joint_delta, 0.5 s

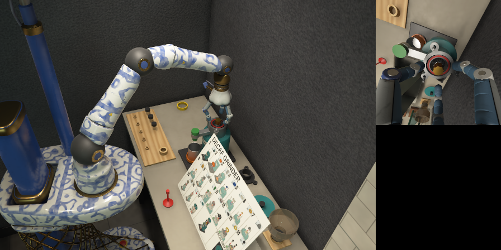R joints -45 41 -29 74 19 70 10, 547 258 1040, 1 -2 -100, 99 11 1, 62, tips 0 -40 147, 34 20 146, -33 19 147. Torso joints 577. Base. Camera 330 -799 1957, 6 74 -67, 100 -6 2

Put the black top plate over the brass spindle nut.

R594538494407513555488503t500499500i502501500m498501500 B500500500
